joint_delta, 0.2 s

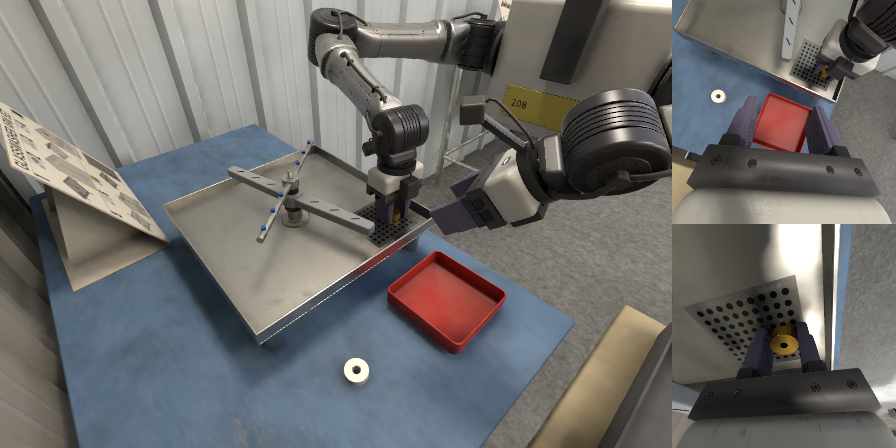R joints 99 28 -107 107 94 -75 -9, 481 -81 88, 0 0 -100, -100 7 0, 31. L joints 112 42 -111 103 124 -39 152, 552 87 232, 18 -68 -71, -97 -26 0, 60. Torso joints 239. Camera 895 267 506, -47 -60 -64, -77 63 -3

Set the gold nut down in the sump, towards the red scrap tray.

R500500500500500500500509
